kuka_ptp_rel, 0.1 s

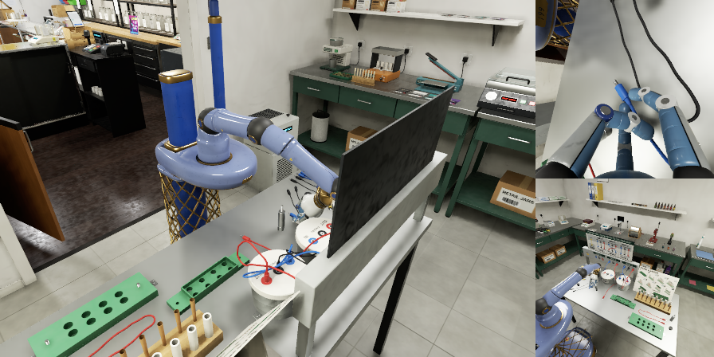R joints 12 73 29 53 -21 99 14, 516 12 20, -65 3 -76, 76 -2 -65, 24, tips 0 29 102, 13 7 147, -14 8 147. Torso joints 581. Base. Camera 1103 -832 794, -56 65 -51, 75 66 2

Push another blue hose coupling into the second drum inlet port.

PTP_REL {A1 0.03, A2 0.13, A3 -0.05, A4 -0.19, A5 -0.05, A6 0.05, A7 -0.12}
